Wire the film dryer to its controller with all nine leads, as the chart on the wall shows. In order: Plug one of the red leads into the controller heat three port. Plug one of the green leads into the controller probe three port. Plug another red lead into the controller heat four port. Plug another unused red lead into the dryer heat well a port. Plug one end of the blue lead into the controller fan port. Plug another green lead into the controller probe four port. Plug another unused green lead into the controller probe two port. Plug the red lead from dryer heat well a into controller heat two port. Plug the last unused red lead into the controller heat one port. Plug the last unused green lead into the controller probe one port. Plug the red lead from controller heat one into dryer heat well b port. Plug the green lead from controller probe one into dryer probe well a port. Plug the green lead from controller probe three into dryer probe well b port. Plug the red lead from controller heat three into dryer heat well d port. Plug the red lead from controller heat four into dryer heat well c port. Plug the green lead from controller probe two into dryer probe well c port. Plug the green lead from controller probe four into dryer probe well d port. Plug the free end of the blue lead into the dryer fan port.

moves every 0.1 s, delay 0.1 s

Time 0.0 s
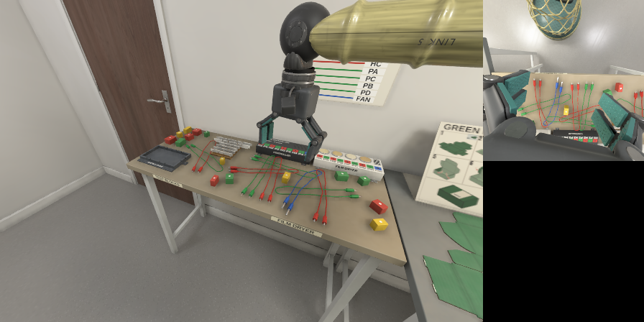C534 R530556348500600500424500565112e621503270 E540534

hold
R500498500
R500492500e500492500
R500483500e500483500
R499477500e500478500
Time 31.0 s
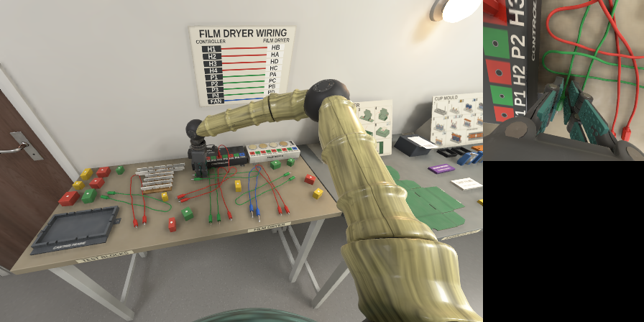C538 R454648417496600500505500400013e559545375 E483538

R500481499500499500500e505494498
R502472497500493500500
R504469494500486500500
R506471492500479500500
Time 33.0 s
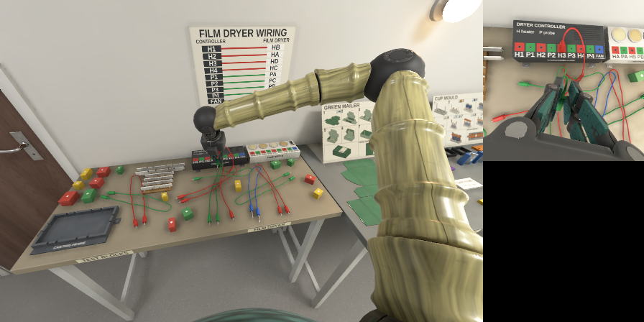C538 R478616407504589546600500491013e588526363 E483538

R513502517529500498500
R507504519529500498500
R502505520529500498500
R498506521529501498500
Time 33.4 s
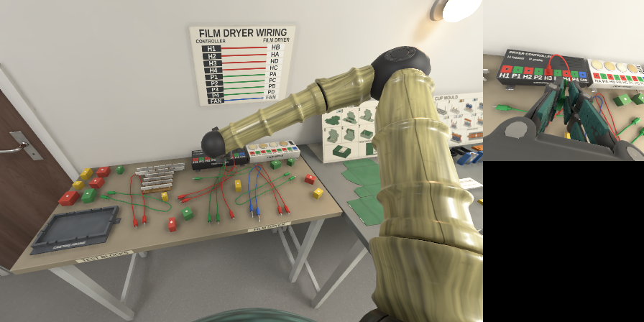C538 R484617415506558581600500493013e585527364 E483538

R496506521529501499500
R495507521529500499500
R495508522528500498500
R494510526521500499500
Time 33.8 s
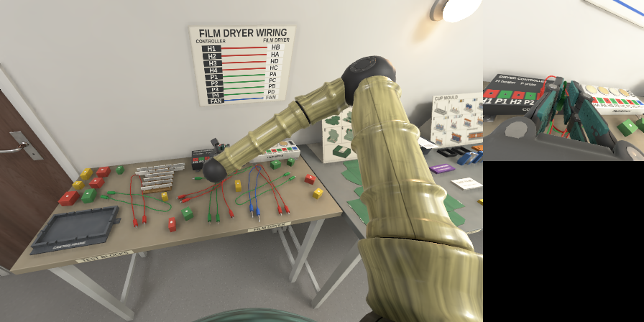C538 R483619423507525597600500493013e575532368 E483538

R493513528513500500500
R495513524507501500500
R496512517
R498509510500500500500
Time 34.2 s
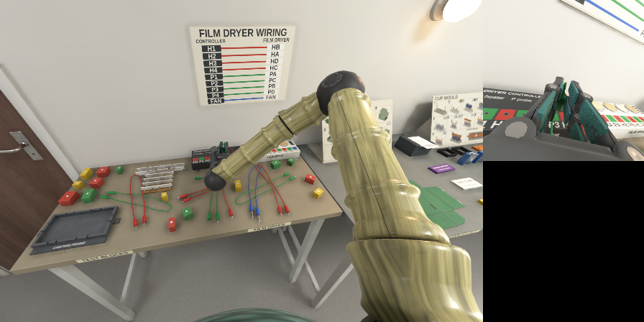C538 R480624435507502600600500493013e564542373 E483538

R499505505
R500502502
hold
hold
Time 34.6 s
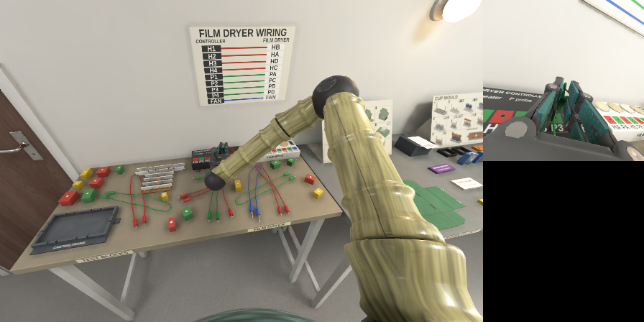C538 R480626437507503600600500493013e564543374 E483538

R500500500
hold
hold
hold
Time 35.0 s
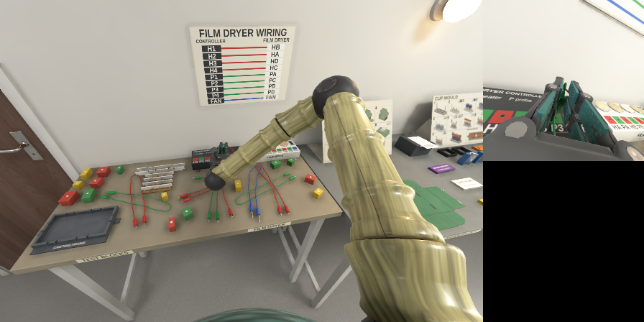C538 R480626437507503600600500493013e564543374 E483538

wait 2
R501502500
R501505500
R501506500
R500506500
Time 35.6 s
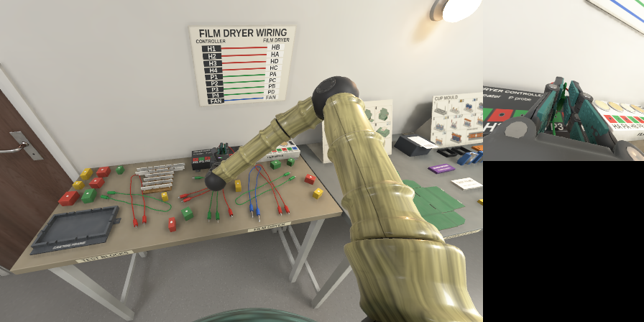C538 R480627437507503600600500493013e564544374 E483538

R500507500
R500508500
R500510500e495505502
R500512500e494505502
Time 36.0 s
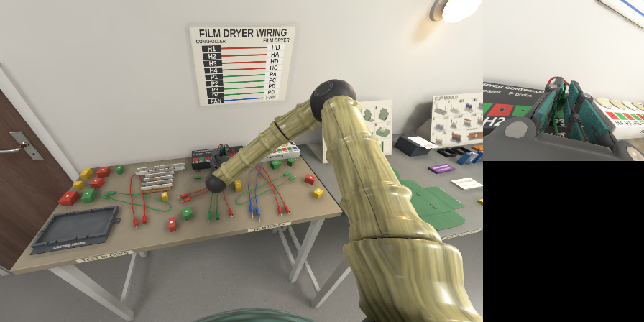C538 R480630438507502600600500493013e563546375 E483538

R500511500
R500512501
hold
R500507500
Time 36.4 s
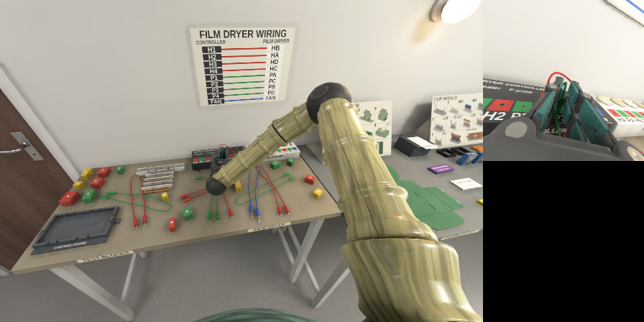C538 R480633438507501600600500493013e561548376 E483538

R500503500
R499499500
R499498500
R499498499
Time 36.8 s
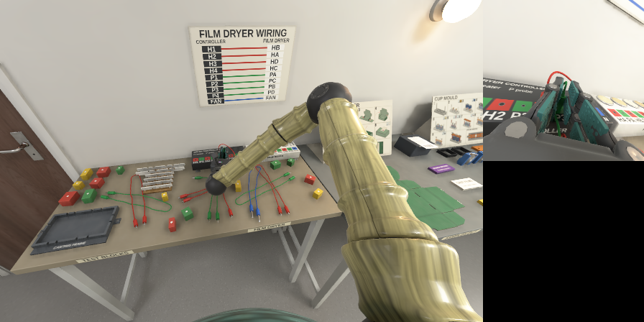C538 R480633438507502600600500493013e562547375 E483538

hold
hold
R500499499
hold
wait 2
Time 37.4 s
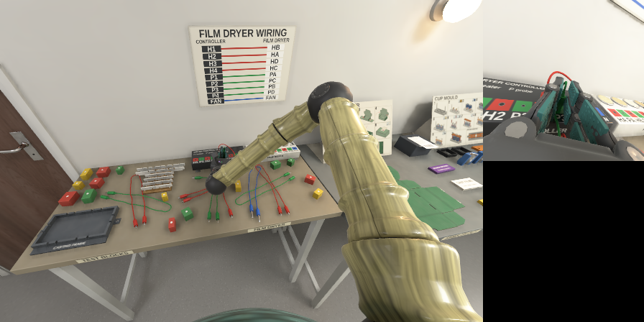C538 R480633438507503600600500493013e562547375 E483538

R500499499500500500510
R500499499500500500505
R500499499
hold
R500498498
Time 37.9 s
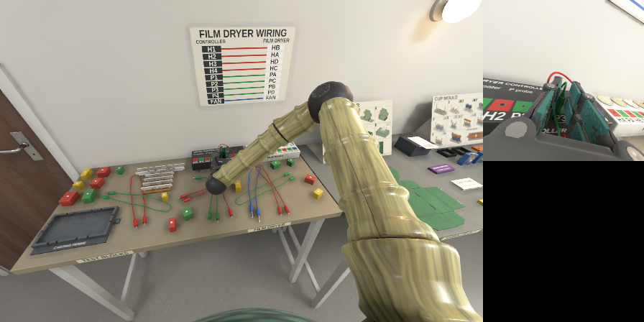C538 R480632438507503600600500493018e562547375 E483538

R499493491
R499486484499501500500
R498478479495502500500
R498474477489503501500
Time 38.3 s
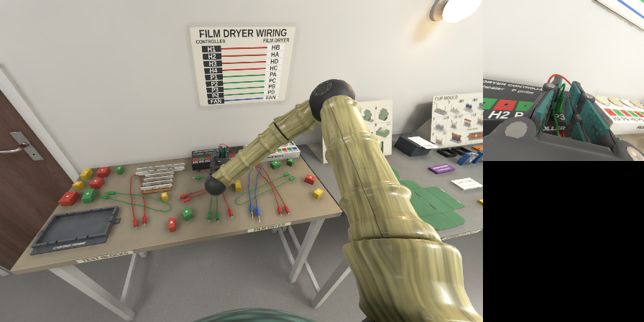C538 R480628433508504600600500492018e564542373 E483538

R499479477482506502500
R499485478476509503500
R498490479474511504500
R498491480474512506500
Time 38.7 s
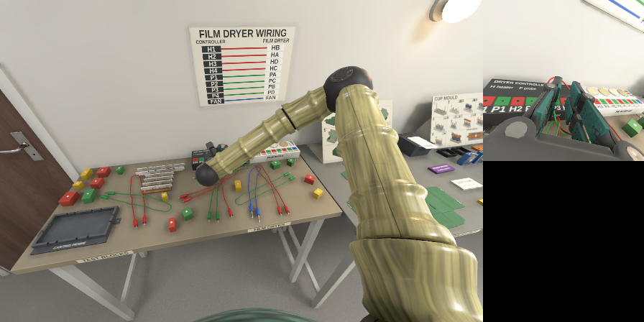C538 R480620423517533593598500482018e571535370 E483538

R496492480475512507500
R494493480475512508511
R491495480475512508500
R488496481475512509500
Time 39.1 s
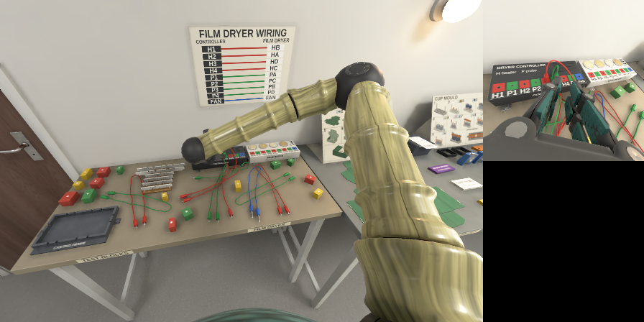C538 R478617415526562574594501467022e574535370 E483538

R486498481476512511500
R485500482477512512500
R483500484477512513500
R482501485477512514500
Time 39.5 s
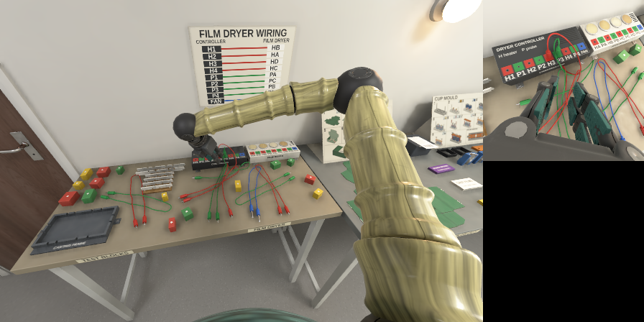C538 R473616407525587544587500451029e575538371 E483538

R482502486478512515500
R481505485480513516500
R477508483482515516500
R473515481486519513500
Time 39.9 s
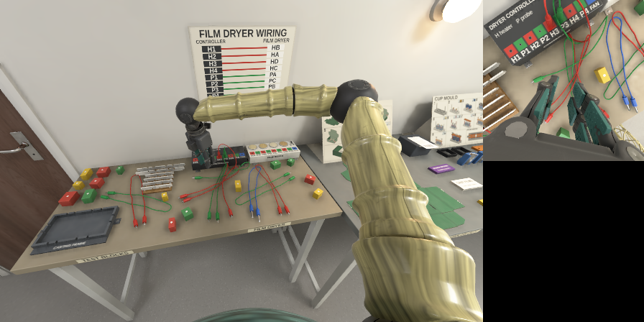C538 R463618399506600507575500434029e577549373 E483538

R471526480493524508500
R471532480498523503500e481514506
R476533483499517501500e480515506
R484530489500510500500e484515505
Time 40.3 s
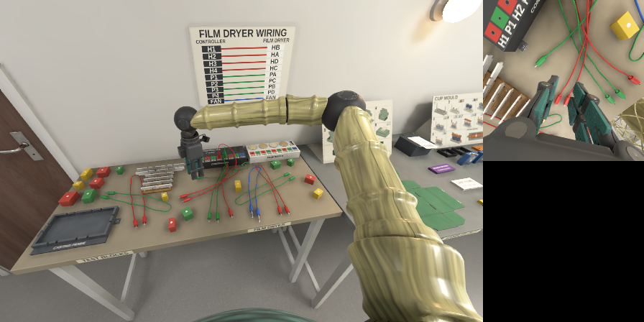C538 R453627392497600498553500415029e572554375 E483538

R490524492500505500500e489510503
R493516494e493508502
R494509496500500501500e496505501
R497505498
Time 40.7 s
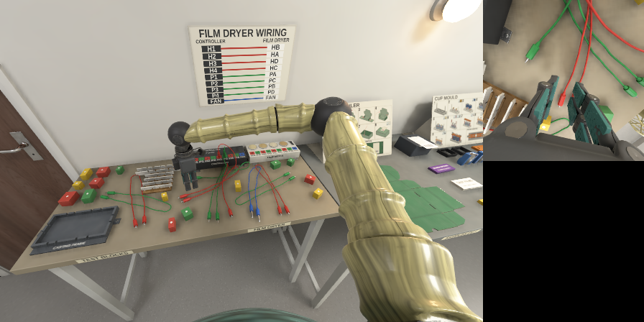C538 R448637388498600498544499410029e566558377 E483538

R499501499
hold
hold
R500500500
hold
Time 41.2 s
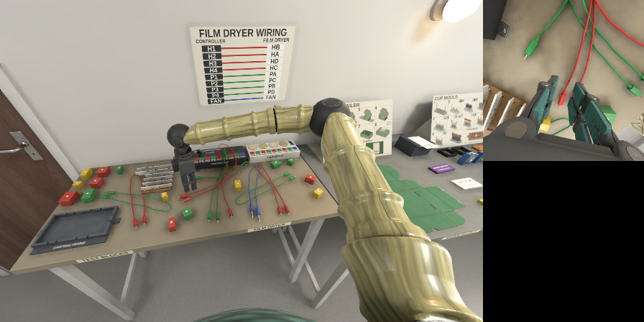C538 R447639388497600498544500410029e566559377 E483538

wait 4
R495501496500500500489
R488501493
R482502489
R478504486
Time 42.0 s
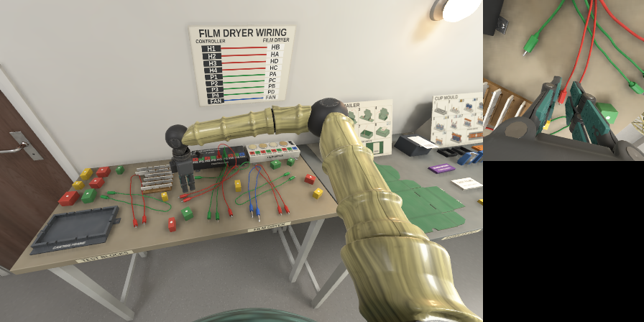C538 R444639386497600498544500410018e564559377 E483538

R478508485
R481512488500501500500
R489514493
R496514498e496511502
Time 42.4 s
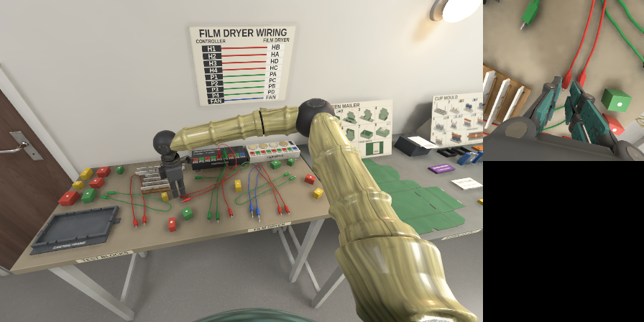C538 R435643380497600498544500410018e554560378 E483538

R500512500
R502509500
R505504502
R509500504
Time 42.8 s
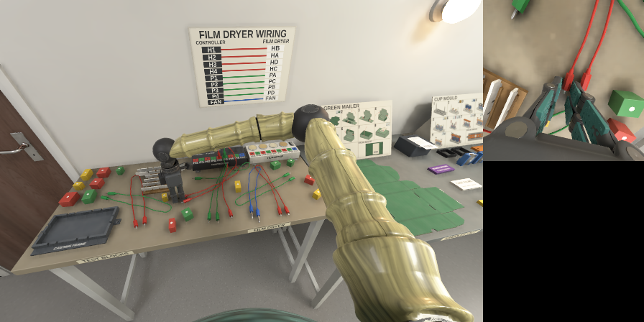C538 R435649380497600498544500410018e553564378 E483538

R513499506
R515500507
R514500507
R511499506
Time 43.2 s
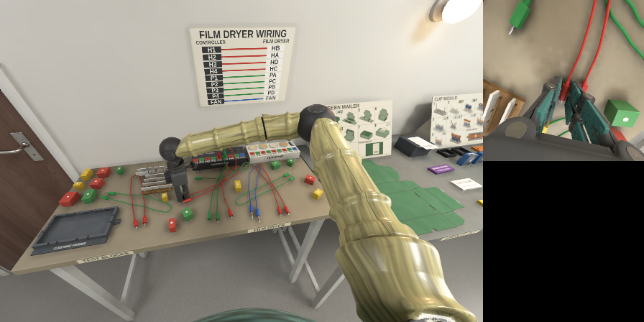C538 R441649383497600498544500410018e560564378 E483538

R508499504
R505500503
hold
hold
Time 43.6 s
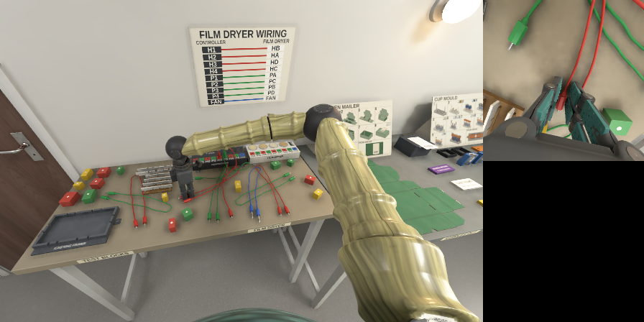C538 R444649385497600498544500410018e562564378 E483538

R500499499500500500482
hold
R500500500
hold
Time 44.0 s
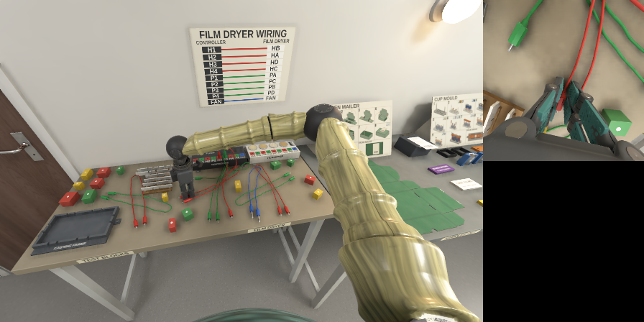C538 R444648385497600498544500410013e563563378 E483538

hold
hold
R500491500
R501480500
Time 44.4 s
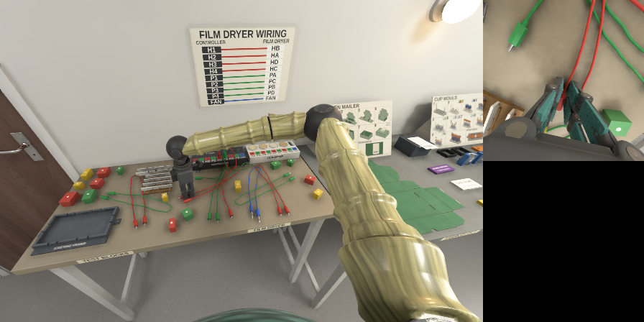C538 R444647385497600498544500410013e563563378 E483538

R504467502501497500500e507486497
R509461504501492499500e511484496
R519458510501484497500e516481495
R526459514503478495500
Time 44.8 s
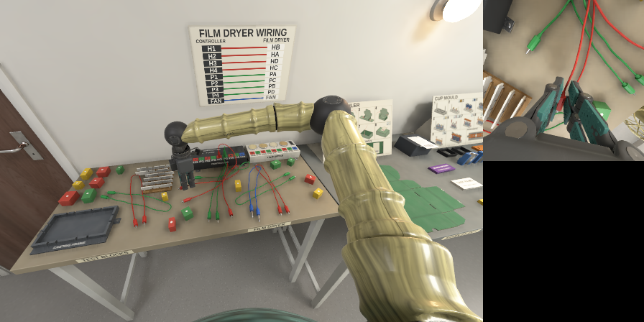C538 R447633386497600499551501414013e566557377 E483538

R528468515508478490500
R528478515514480485500
R527485515518482483500
R527489515520483483500
